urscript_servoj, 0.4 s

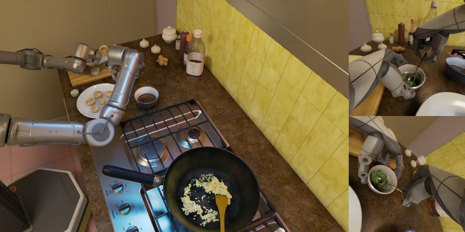R joints 56 30 -25 79 -134 73 166, 759 -93 975, 22 -13 -97, 71 70 7, 0, tips 18 40 122, 20 55 124, 7 48 70, -11 46 62. L joints 44 27 -48 102 19 -58 89, 715 -30 941, 16 -63 -76, -99 -10 -13, 76, tips 11 -5 134, 26 -100 136, 7 -94 135, -11 -47 60. Torso joints 710. Camera 285 -993 1814, 40 52 -76, 79 -61 1
servoj([0.9719, 0.5312, -0.4428, 1.3856, -2.3357, 1.2807, 2.9032]) # right
rq_move(255) # right
set_thumb([0.018, 0.040, 0.122]) # right
set_index([0.020, 0.055, 0.124]) # right
set_middle([0.007, 0.048, 0.070]) # right
set_ring([-0.011, 0.046, 0.062]) # right
servoj([0.7727, 0.4664, -0.8447, 1.7854, 0.3238, -1.0044, 1.5447]) # left
rq_move(69) # left
set_thumb([0.011, -0.005, 0.134]) # left
set_index([0.026, -0.100, 0.136]) # left
set_middle([0.007, -0.094, 0.135]) # left
set_ring([-0.011, -0.047, 0.060]) # left
set_torso([0.710])

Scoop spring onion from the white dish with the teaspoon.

servoj([0.9714, 0.5019, -0.3867, 1.2618, -2.2051, 1.2942, 2.8581]) # right
rq_move(254) # right
set_thumb([0.018, 0.045, 0.120]) # right
set_index([0.021, 0.050, 0.121]) # right
servoj([0.7729, 0.4670, -0.8443, 1.7865, 0.3250, -1.0049, 1.5449]) # left
rq_move(106) # left
set_thumb([0.012, -0.021, 0.134]) # left
set_index([0.026, -0.094, 0.136]) # left
set_middle([0.007, -0.087, 0.135]) # left
set_ring([-0.011, -0.046, 0.061]) # left
